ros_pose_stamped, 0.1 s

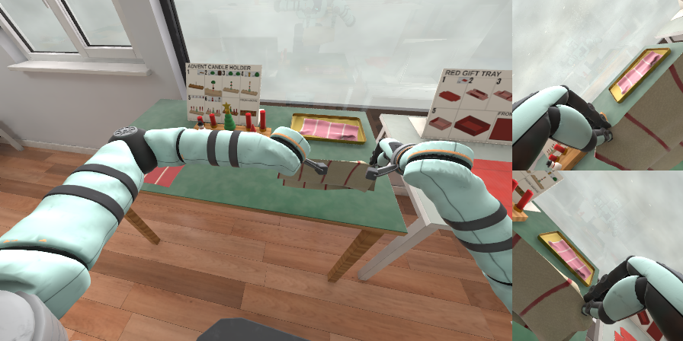R 586 -176 225, 34 2 -94, 94 4 34, 0, tips 12 27 105, 18 38 104, 4 40 106. L 573 43 224, 33 2 -94, -94 -4 -33, 0, tips 13 -30 104, 18 -39 104, 6 -39 104. Base. Head 15 38. Camera 155 22 588, 66 21 -72, 26 -97 -4
right_pose: {position: {x: 0.5858, y: -0.1755, z: 0.2252}, orientation: {x: 0.680, y: 0.713, z: 0.126, w: 0.118}}
right_gripper: {position: 0.0000}
right_thumb: {thumb_x: 0.0119, thumb_y: 0.0270, thumb_z: 0.1048}
right_index: {index_x: 0.0182, index_y: 0.0384, index_z: 0.1043}
right_middle: {middle_x: 0.0043, middle_y: 0.0398, middle_z: 0.1058}
left_pose: {position: {x: 0.5730, y: 0.0426, z: 0.2237}, orientation: {x: -0.712, y: 0.681, z: -0.117, w: 0.122}}
left_gripper: {position: 0.0000}
left_thumb: {thumb_x: 0.0129, thumb_y: -0.0305, thumb_z: 0.1042}
left_index: {index_x: 0.0179, index_y: -0.0393, index_z: 0.1044}
left_middle: {middle_x: 0.0060, middle_y: -0.0392, middle_z: 0.1039}
base: {forward: 0.0000, left: 0.0000, turn_left: 0.000}
head: {pan: 0.263, tilt: 0.662}

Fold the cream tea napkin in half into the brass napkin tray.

right_pose: {position: {x: 0.5655, y: -0.1693, z: 0.2202}, orientation: {x: 0.685, y: 0.711, z: 0.115, w: 0.110}}
right_thumb: {thumb_x: 0.0158, thumb_y: 0.0566, thumb_z: 0.0916}
right_index: {index_x: 0.0152, index_y: 0.0221, index_z: 0.0955}
right_middle: {middle_x: 0.0046, middle_y: 0.0293, middle_z: 0.0998}
left_pose: {position: {x: 0.5531, y: 0.0497, z: 0.2187}, orientation: {x: -0.711, y: 0.686, z: -0.105, w: 0.111}}
left_thumb: {thumb_x: 0.0155, thumb_y: -0.0567, thumb_z: 0.0918}
left_index: {index_x: 0.0153, index_y: -0.0235, index_z: 0.0956}
left_middle: {middle_x: 0.0043, middle_y: -0.0329, middle_z: 0.1003}
base: {forward: -0.0001, left: 0.0000, turn_left: 0.000}
head: {pan: 0.265, tilt: 0.662}
